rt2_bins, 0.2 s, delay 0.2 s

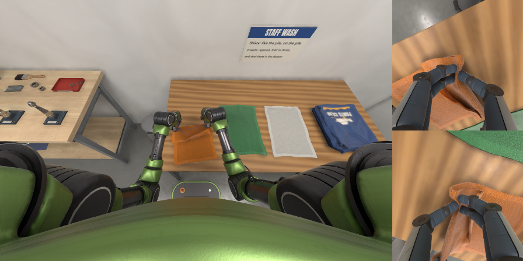R 539 -69 895, 7 0 -100, -87 -48 -6, 0, tips 0 -7 142, 12 9 145, -12 9 145. L 514 126 897, 6 0 -100, 88 -47 6, 1, tips 0 8 142, 12 -9 144, -12 -10 145. Base. Head 0 63. Camera 96 0 1663, 45 0 -89, 0 -100 0

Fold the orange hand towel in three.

0 129 125 145 128 123 130 255 128 128 128 128 128 128 128 128 128 133 125 145 128 123 124 255 128 128 128 128 128 128 128 128 128 128 128 128 128 128
